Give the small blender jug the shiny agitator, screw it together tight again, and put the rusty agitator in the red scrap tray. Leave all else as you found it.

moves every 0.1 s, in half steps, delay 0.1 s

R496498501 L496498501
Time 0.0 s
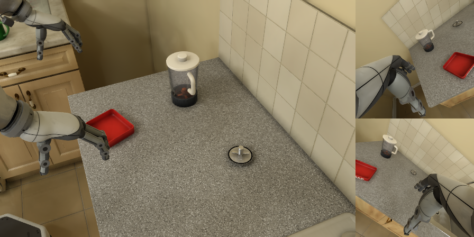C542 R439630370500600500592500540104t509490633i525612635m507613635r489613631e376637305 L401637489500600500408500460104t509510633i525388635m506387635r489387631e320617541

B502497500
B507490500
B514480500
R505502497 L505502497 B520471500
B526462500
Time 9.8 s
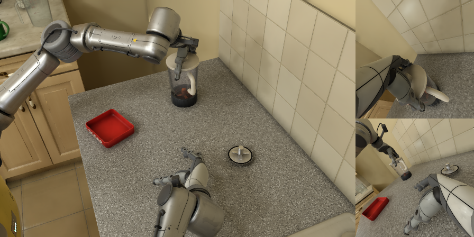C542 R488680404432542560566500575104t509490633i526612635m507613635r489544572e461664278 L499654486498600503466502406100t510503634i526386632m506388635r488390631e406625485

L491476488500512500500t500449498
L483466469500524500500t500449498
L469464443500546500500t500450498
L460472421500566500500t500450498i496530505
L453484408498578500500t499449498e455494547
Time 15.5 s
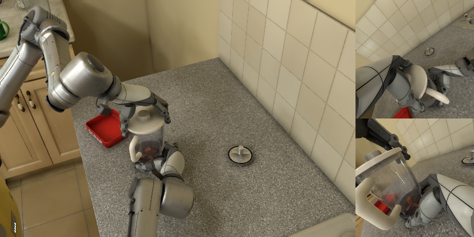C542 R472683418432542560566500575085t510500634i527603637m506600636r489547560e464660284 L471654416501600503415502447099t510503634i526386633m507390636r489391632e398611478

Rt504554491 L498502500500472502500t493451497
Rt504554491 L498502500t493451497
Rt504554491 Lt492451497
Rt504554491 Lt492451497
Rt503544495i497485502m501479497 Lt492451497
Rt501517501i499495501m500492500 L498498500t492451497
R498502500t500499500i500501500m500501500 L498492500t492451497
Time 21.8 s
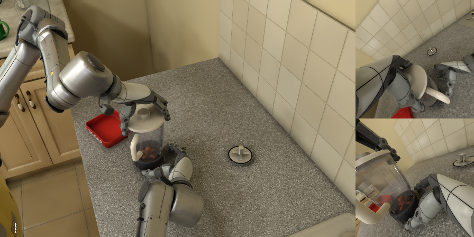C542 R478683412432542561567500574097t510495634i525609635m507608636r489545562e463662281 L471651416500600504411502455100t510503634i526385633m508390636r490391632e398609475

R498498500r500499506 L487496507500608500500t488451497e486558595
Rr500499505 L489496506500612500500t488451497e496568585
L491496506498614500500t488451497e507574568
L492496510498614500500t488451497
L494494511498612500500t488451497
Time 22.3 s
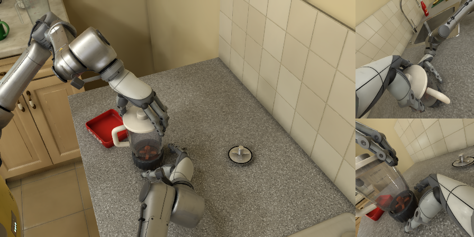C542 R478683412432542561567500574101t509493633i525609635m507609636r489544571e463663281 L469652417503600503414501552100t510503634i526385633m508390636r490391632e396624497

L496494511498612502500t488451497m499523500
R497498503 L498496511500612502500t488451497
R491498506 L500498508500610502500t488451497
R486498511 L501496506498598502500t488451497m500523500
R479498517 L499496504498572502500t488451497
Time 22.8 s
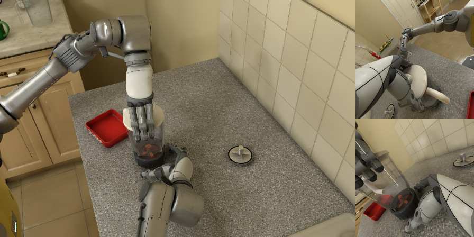C542 R478683413432542560567500575101t509493633i525609635m507609636r489544571e463663281 L469651420504600500500500600100t510503634i526385633m508390636r490391632e409641494

R475496518 L497496503500546502500t488451497e527502455
R482496512 L496496501502522502500t488451497
Lt488451497
L496496501500500500500t488451497
R498500500 L496498501t488451497
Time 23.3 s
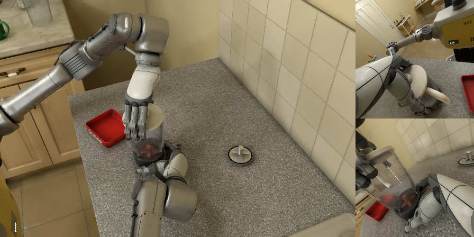C542 R474683416432542560567500575101t509493633i525609635m507609636r489544571e463661283 L469651420502600499529501596100t510503634i526385633m508390636r490391632e416642485

Lt488451497
Lt488451497
R496498501t500503501i500498500m500499500 Lt488451497
R490498508t501506501i500495500m500496500 L496504501t488451497
R483498514t501506500 L497512503t489451497
R485498514i501496500m500495500 L497510503500488500500t489451497
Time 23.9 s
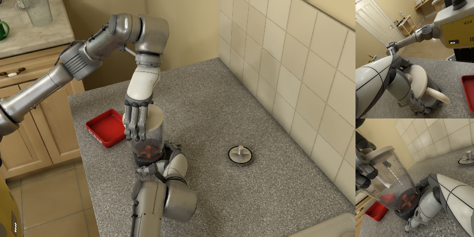C542 R474683416432542561567500575096t510495634i525607636m507608636r489544571e464661283 L469652420502600498529501596100t510503634i526385633m508390636r490391632e416643486

Rt501503500m500495500 L496502499500470500500t489451497
Rt500501500i500501500m500495500 L495502497500442500500t489451497
Rm500495500 L495502495500418500500t489451497e448480561
Rt500509501i500496501m500497500 L494502493500402498500t489451497
Rt501530500i499485501m500488499r500500498 L496502493502394498500t489451497
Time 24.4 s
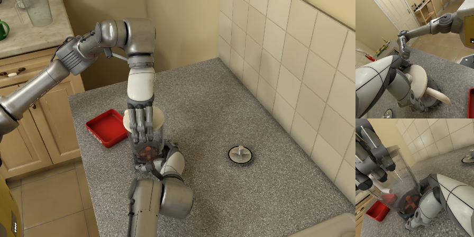C542 R472683418432542560567500575089t510498634i526605635m507602636r489544571e464660284 L469653420502600499489501599100t510503634i526385633m508390636r490391632e409642495

Rt503548494i499476500m500478497r500500497 L498502490500392500500t489451497
Rt504554491i498473500m499474496r500500497 L498502490500392500500t489451497
Rt504553490m499473496r500500497 L500502492500392500500t489451497
Rt504553490i498473499r500500497 L503502493500392500500t489451497e484428452
Rt504553490r500500497 L505502493500392500500t489452497
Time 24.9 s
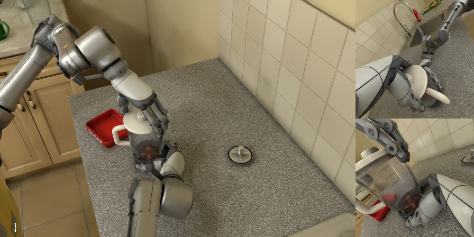C542 R472683418432542560566500575084t511502634i526602636m507602635r489544567e464660284 L469653417502600502411501545100t510503634i527385633m508390636r490391632e396625498

Rt504553490r500501497 L505500495502392500500t489452497
Rt504553490r500501497 L505500497502396502500t489452497r502512502e516442404
Rt504553490r500501497 L505500497500404502500t489452497
Rt504553490r500501497 L502500498500426502500t489452497
Rt503553490 L500500500500450502500t489452497
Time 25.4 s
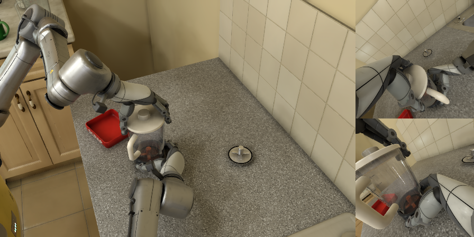C542 R472683418432542560566501575084t511502634i525602635m506601635r489545562e464660284 L471653416501600503412502452099t510503634i527385633m508390636r490391632e397609477

Rt503553490r500501499 L498500500498474502500t489452497
Rt503553490 L498500500498490502500t489452497
Rt503554490 Lt489452497
Rt503554490m500475497 Lt489452497
Rt502544495i499479501m500479498 Lt489452497
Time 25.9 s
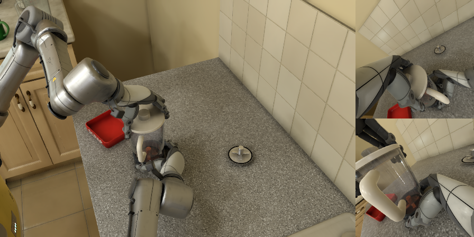C542 R472683418432542560566501575084t511501634i525601635m506601635r489546561e464660284 L472653416501600504426503433099t510503634i527385633m508390636r490391632e399607469

R498498500t500517501i500492501m500492500 L496496501t489452497
R500498498t500499500i500501500m500500501 L496492501t489452497
R505498495m500501500 L496488501t489452497
R508498490i500501500 L496486501t489452497
R515498484t500501500i500501500m500501499e499510496 L496488501498506500500t489452497
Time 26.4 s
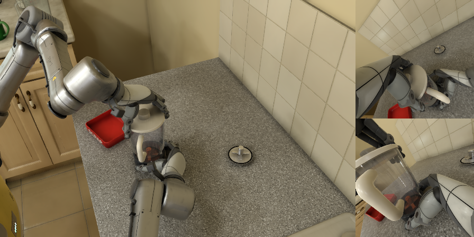C542 R473683417432542560567501575088t510498634i525603635m506602635r489546561e464660284 L472652416500600504426503433099t510503634i526385633m508390636r490391633e398607469

R520498481t500499500i500503500m500503500 L496492499498516500500t489452497
R519498484t499495500i500506500m500506500r500499503 L492494502498540502500t489452497e492512541
R512498487t499494500i500506500m500507500r500499506 L490496502498568502500t489452497e488526568
R505498495t499496500i500503500r500497507 L489496505498592500500t489451497e487544591
R500498500r500498507 L487496507498606500500t489451497e489560599
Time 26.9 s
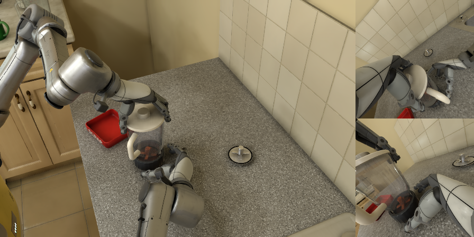C542 R478683412432542561567500574100t509492634i526610635m506608635r489545565e463662281 L471651416500600503406501466099t510503634i526385633m508390636r490391633e396609478

Rt500501500 L488496509500612500500t489451497e493568592
Rr500500503 L490496508500614500500t489451497e504574575
L492496508498614500500t489451497e518578553
L494496510498612500500t489451497e533578530
L496496511498612500500t489451497e550574503
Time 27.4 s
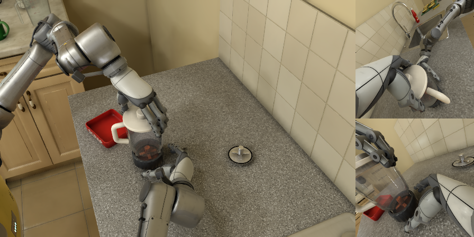C542 R478683412432542561567500574100t509493634i526609636m506610635r489543571e463663281 L469651418503600502423500564099t510503634i526385633m508390636r490391633e396626499

L498494511498614500500t489451497e562566476
R493498504 L500496508498610500500t489451497e569552452
R488498509 L501496506498602502500t489451497e569536432
R481498514 L499496504500580502500t489451497
R476498520 L497498503500554502500t489451497
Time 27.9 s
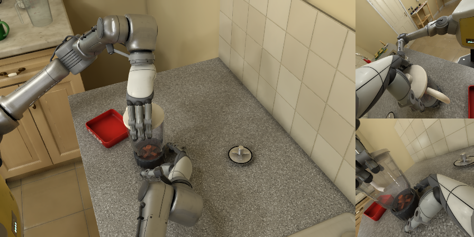C542 R477683414432542560567500575100t509493634i526609636m506610635r489543571e463662281 L469651420503600498511502599099t510503634i526385633m508390636r490391633e411641492

R481498514 L497496503500530500500t489451497
R491496506 Lt489451497
R496498501 Lt489451497
Lt489451497
Lt489451497
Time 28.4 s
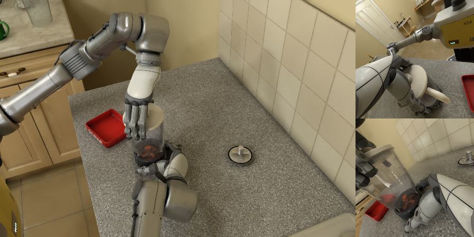C542 R475683416432542560567500575100t509493634i526609636m506610635r489543571e463661283 L470651420503600498529502596099t510503634i526385633m508390636r490391633e416643485

R493498506t500503500i500497500m501496500 L496500501t489451497
R486498511t501505500i500495500m501494500 L494508501502500502500t489451497
R483498514t501505500 L494512501502494502500t489451497
R488498509t501505500i500496500m500494500 L496506499500480500500t489451497
Rt501505500i500496500m500494500 L496502499500458500500t489451497
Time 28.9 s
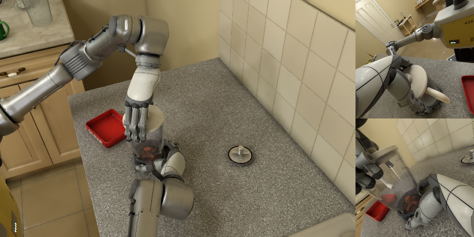C542 R472683418432542560567500575090t510498634i526604636m507604635r489543571e464660284 L469653420502600499526501597099t510503634i526385633m508390636r490391633e416643486

Rt500501500i500496500m500499500 L495502497502432500500t489451497e457486554
Rt500506501i500498500m500497500 L494502493502410500500t489451497
Rt501527500i499489501m499487500r500500498 L494502493502398498500t489451497
R498498500t503546495i499480501m499478498r500500497 L496502493500394498500t489451497e436446536
Rt504554491i498474501m499473497r500500497 L498502492500392498500t489451497e443434512
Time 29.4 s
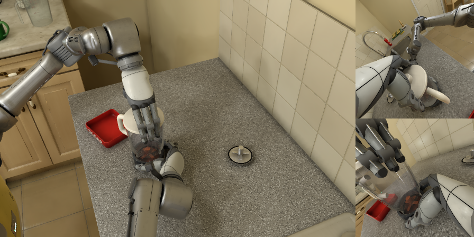C542 R472683418432542560567500575085t510501634i525602635m507602635r489543570e464659284 L469652419503600501454500589099t510503634i526385633m508390636r490391633e404637499

Rt504553491i498474500r500500497 L500502490502392500500t489451497i496523505e458428487
Rt504553490i498473499m499472496r500500497 L502502491502392500500t489451497e476428464
Rt504553490r500500497 L503502493500392500500t489451497e490432445
Rt504553490r500501497 L505502493500392500500t489451497
Rt504553490r500501497 L505500495502394500500t489451497
